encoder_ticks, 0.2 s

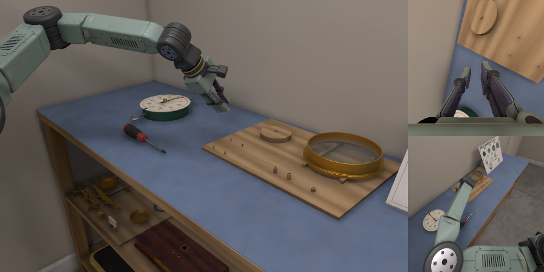R joints -49 108 90 111 109 67 -1, 832 -67 106, 62 -2 -78, -74 -35 -58, 21. Torso joints 619. Base. Camera 201 -767 444, 56 71 -42, 77 -63 -3
1489,3273,3068,3313,3288,2806,2038,21,619,0,0,2048

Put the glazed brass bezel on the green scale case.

1583,3282,3083,3287,3298,2817,2053,21,619,0,0,2048
